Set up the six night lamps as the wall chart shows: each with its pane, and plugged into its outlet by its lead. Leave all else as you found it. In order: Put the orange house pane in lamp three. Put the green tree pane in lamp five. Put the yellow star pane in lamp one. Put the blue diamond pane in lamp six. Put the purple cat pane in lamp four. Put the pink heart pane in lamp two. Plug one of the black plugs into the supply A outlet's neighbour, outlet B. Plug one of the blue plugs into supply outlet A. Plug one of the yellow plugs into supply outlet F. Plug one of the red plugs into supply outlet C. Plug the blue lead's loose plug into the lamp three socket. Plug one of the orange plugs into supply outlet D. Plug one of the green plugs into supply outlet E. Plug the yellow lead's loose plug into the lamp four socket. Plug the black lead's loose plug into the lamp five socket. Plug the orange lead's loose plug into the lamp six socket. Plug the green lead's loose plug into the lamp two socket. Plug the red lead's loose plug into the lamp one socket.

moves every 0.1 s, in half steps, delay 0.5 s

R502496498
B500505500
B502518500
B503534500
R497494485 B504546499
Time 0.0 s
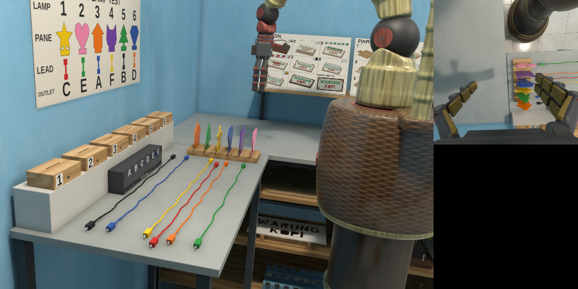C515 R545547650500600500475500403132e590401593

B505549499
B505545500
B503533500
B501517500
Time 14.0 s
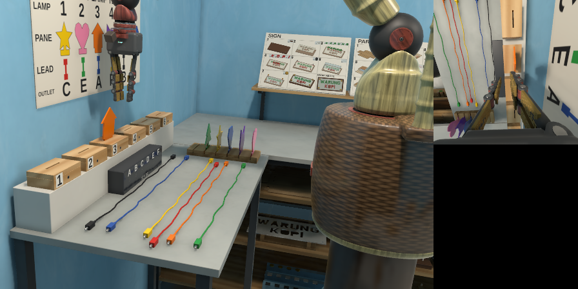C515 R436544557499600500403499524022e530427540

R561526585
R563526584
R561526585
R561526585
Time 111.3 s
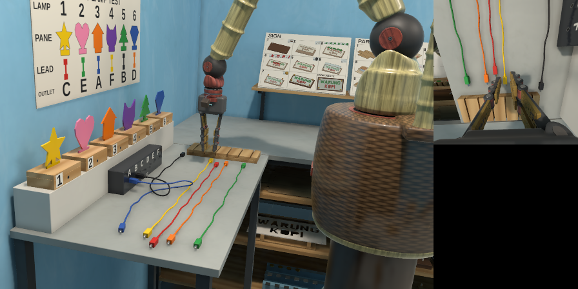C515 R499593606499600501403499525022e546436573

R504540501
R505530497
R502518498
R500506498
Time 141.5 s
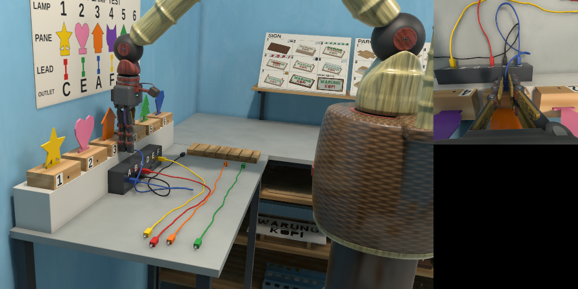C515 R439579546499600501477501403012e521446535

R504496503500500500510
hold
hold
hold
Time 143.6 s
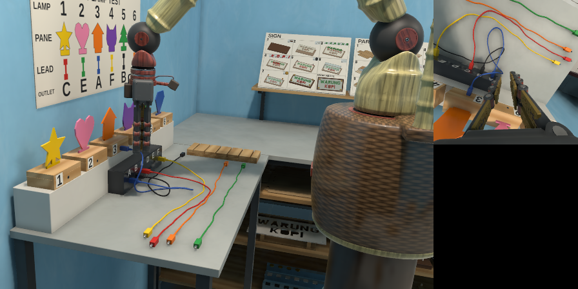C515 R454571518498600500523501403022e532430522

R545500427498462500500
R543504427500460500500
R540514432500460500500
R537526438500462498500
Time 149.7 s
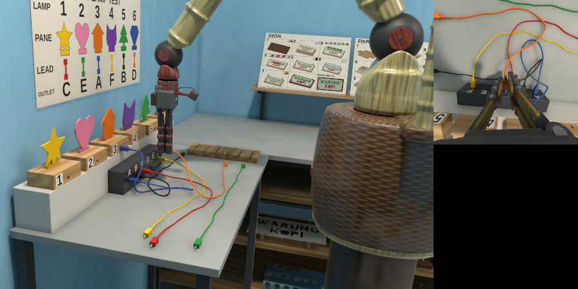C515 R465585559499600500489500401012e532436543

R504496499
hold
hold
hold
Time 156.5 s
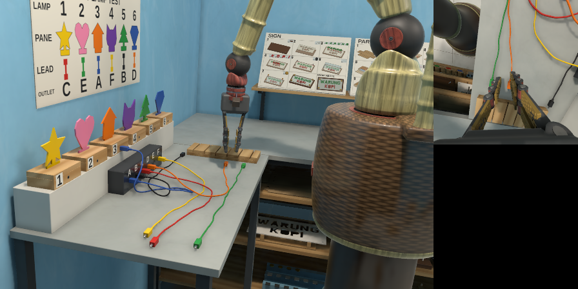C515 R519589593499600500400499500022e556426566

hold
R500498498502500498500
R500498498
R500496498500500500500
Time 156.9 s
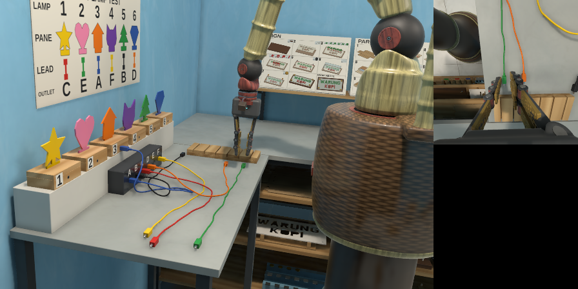C515 R528593598499600500402499522022e559427572

hold
hold
hold
hold
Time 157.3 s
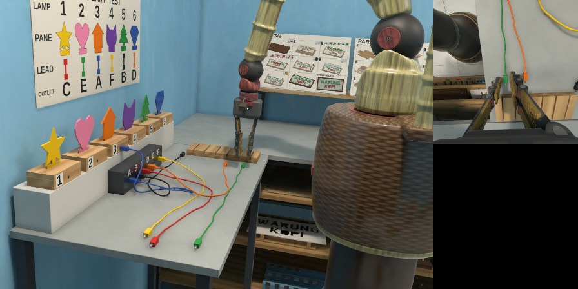C515 R529593598499600501403499523022e559427572

R501498496
R499498496
hold
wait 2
R504520501
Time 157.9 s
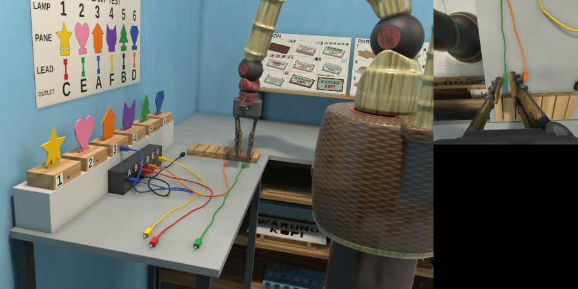C515 R529593598499600501403499523022e559427572

R507542504502502500500
R507552504
R502544502
R502534498
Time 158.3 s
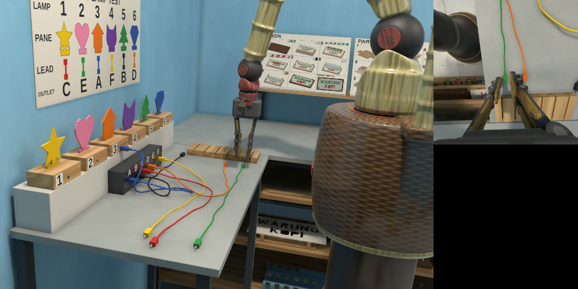C515 R528593598499600501403499523022e559427572

R505522497
hold
R502502498500500500490
R500502498500500500490
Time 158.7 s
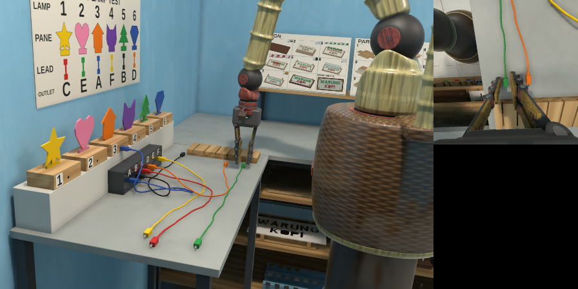C515 R529603599499600501403499524022e555435576

R500502498500500500490
hold
R502502498500500500480
hold
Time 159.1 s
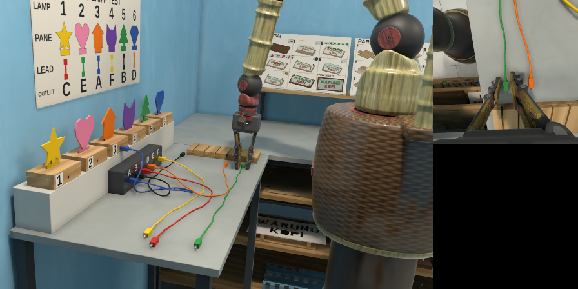C515 R529606599499600501403499524022e554437577

hold
hold
hold
hold
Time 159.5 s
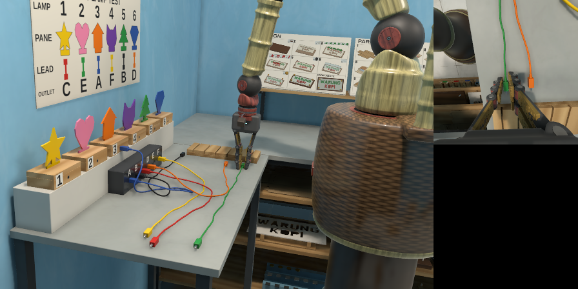C515 R529606599500600501403500524013e554438577

R499472496500492500500
R497442495500484500500
R491420494502474500500
R488420489500466500500
R478428487500460500500
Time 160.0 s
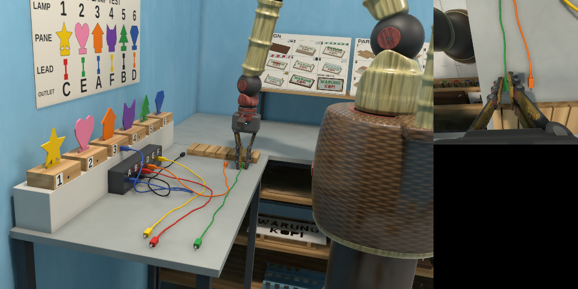C515 R529606599500600501403499524012e554438577

R468440486498460500500
R459456482498460498500
R449468478500460500500
R442482472500460500500
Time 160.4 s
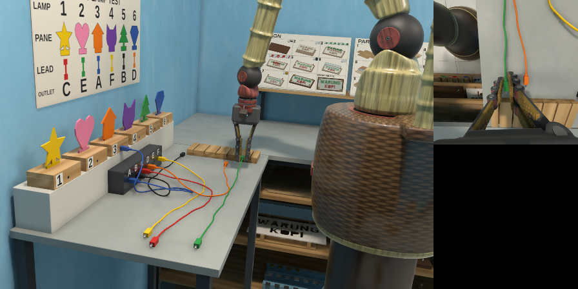C515 R528597598499600501401499513012e557430573

R432490470500460500500
R431494468500460500500
R429496468500462502500
R429496468500462502500
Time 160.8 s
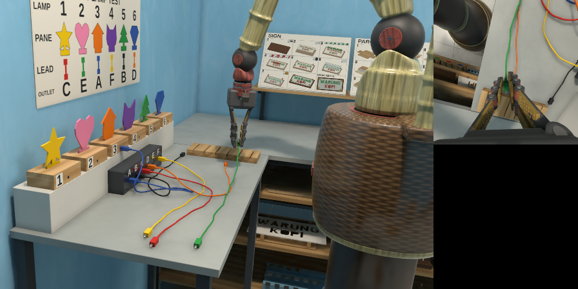C515 R521584595499600501401499484012e559422567

R431496468500460502500
R431496468500460502500
R431496470500460502500
R432502470500460502500
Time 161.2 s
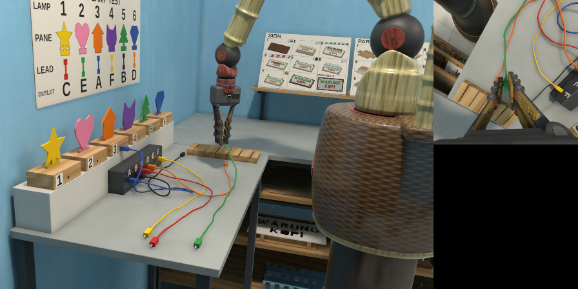C515 R507582590500600501410501456012e553423562

R436510471500462502500
R440520472500462502500
R446530475500460502500
R453544478500460502500
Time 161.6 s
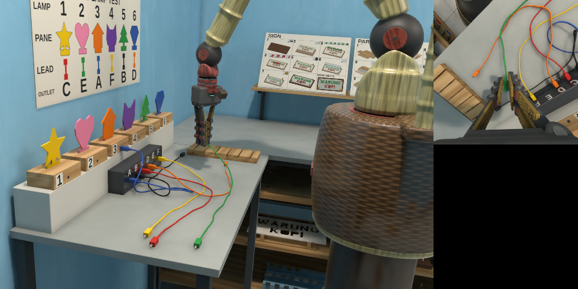C515 R490582583499600501429500430012e544427556

R459554482500462502500
R461554490500472502500
R464546497500482502500
R480524500
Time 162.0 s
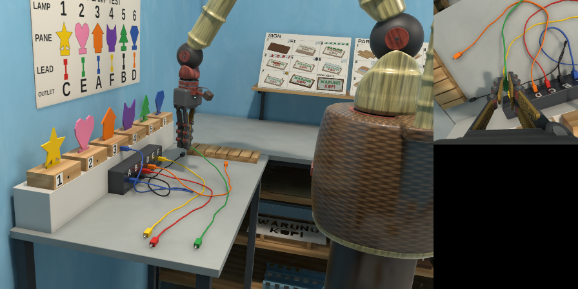C515 R477584577499600501449500414012e538432554

R496506501
hold
hold
hold
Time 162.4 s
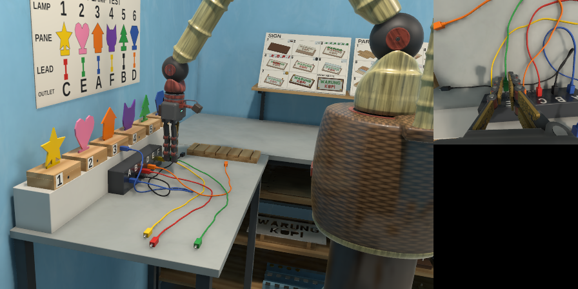C515 R468596574499600501473500404012e530443553

hold
hold
hold
hold
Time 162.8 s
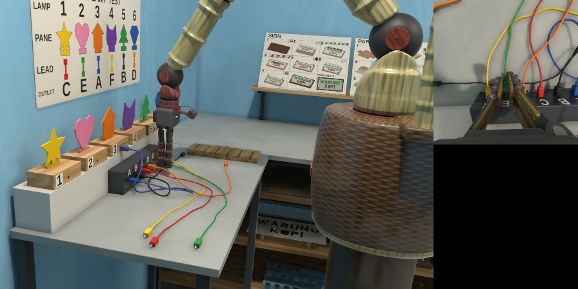C515 R465599574498600501476500403012e528447553

R504496503
hold
hold
hold
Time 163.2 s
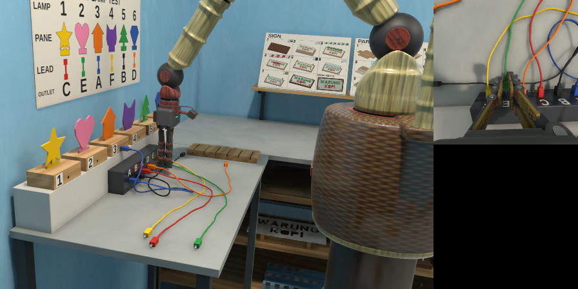C515 R464599574498600501476500403012e527447553

R496496501
R487496504
R485496503
R487496504
R489496504
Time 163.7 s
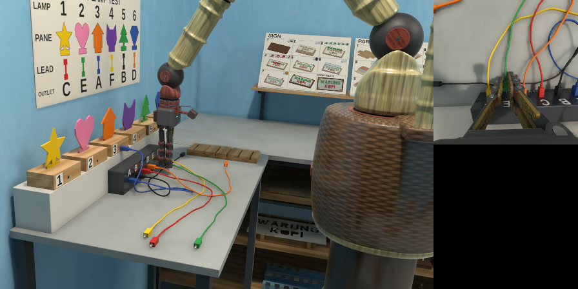C515 R465599574498600501476500403012e527447553

R489496504
R487496506
R483498505
R480498506
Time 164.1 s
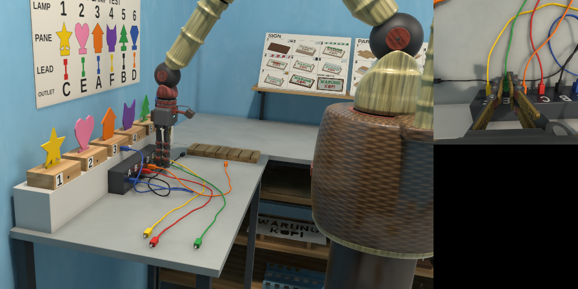C515 R462599575498600500476500403012e527448554

R478498506
hold
R485498505501500504500
hold
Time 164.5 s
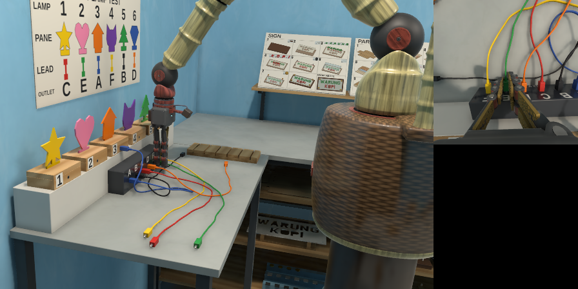C515 R460599575499600500476500403012e525450554

hold
R491496504
R495496503
R500496502
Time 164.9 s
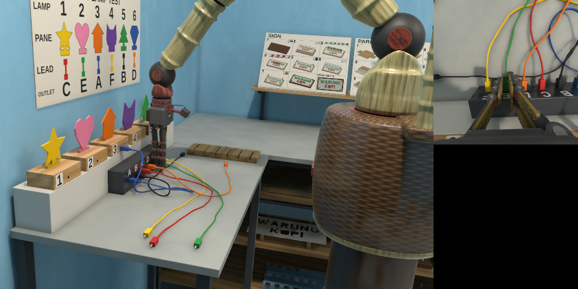C515 R459599575500600500476500403012e525451554

R504496501
hold
R504496501
hold
hold
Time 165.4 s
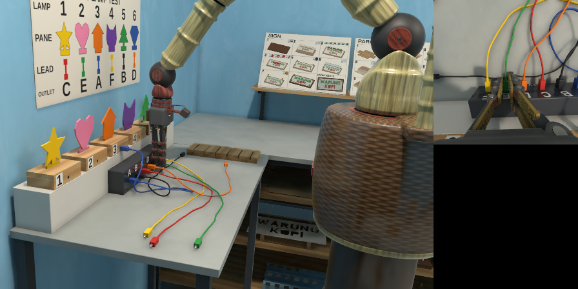C515 R459599575499600500477500403012e525450554

hold
hold
R506494501
hold
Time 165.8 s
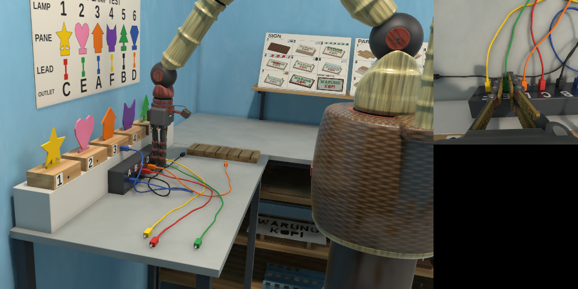C515 R459599575498600501477500403012e525450554

hold
R506494501500500500514
R506494501500500500510
hold
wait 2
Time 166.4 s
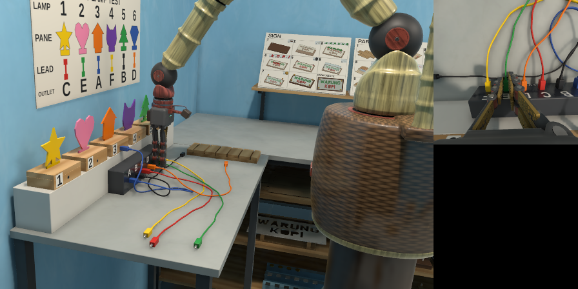C515 R459599575498600501477500403012e526449554

R502498500
hold
hold
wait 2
R507464495500498500500
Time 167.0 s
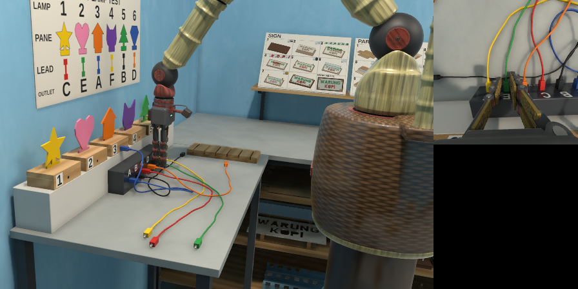C515 R460599576498600501477500403022e526449554

R510432490500494500500
R509404477502480500500
R510402461500468500500
R507408446500462500500
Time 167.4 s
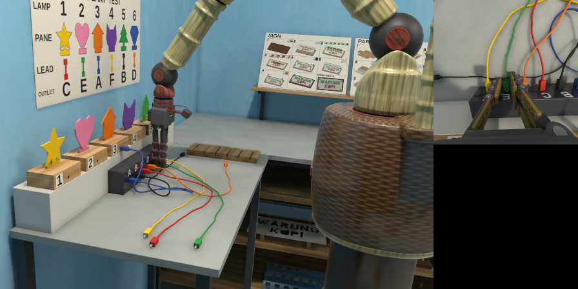C515 R460599576498600501477500403022e526449554

R507424434500462498500
R508448418500462498500
R509470404498462498500
R511486394498460498500
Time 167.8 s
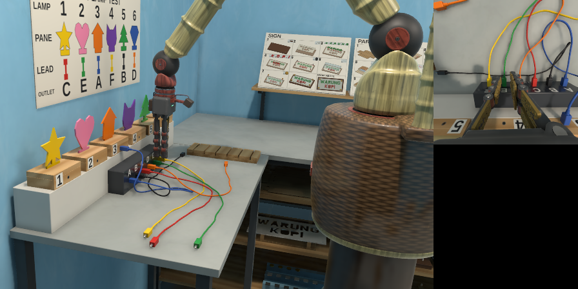C515 R461588573498600501483501401022e530440551

R512494390498462498500
R512496390500462500500
R514498391500462500500
R513496393498462500500
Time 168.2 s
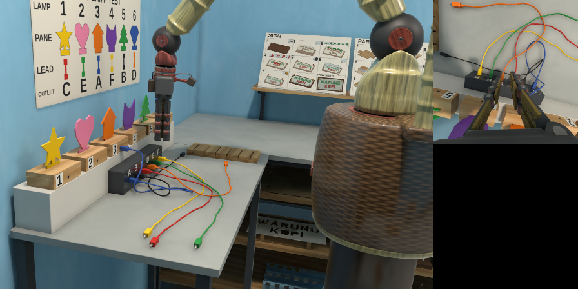C515 R462572559497600501510502401022e536428542

R511494392498462500500
R511496392498462500500
R512498390498462500500
R511504392498462500500
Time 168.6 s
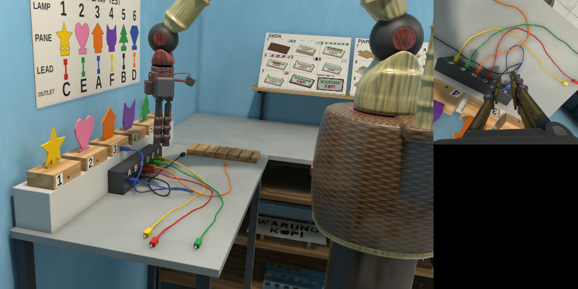C515 R463571536498600501538502407022e537425530

R510510398498462500500
R510528406498462500500
R509546414498462502500
R509566424498462502500
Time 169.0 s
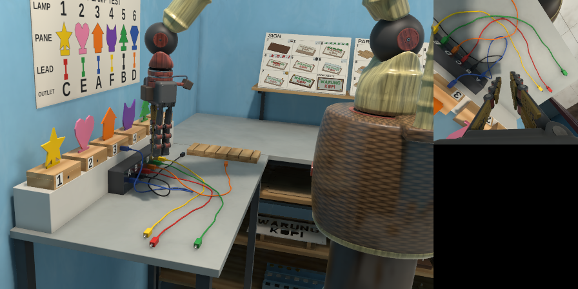C515 R465571513498600501562502422022e538425518

R507574436498462502500
R508570451500468500500
R507552465500478502500
R504526482498488502500
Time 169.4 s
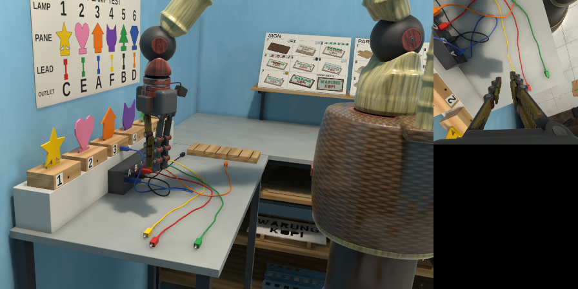C515 R466574490499600501581501442022e537428506

hold
hold
R504498503
R502502500
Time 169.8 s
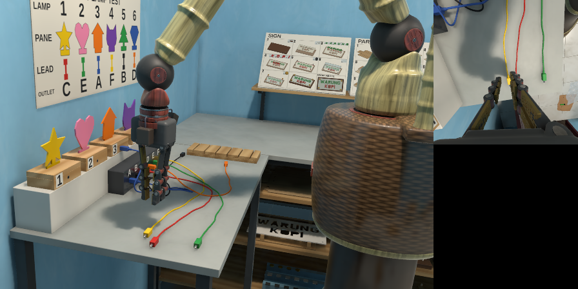C515 R467589476499600501594501465022e532439496

R501522494500494500500
R500542488500490502500
R504552491500492502500
R502546498
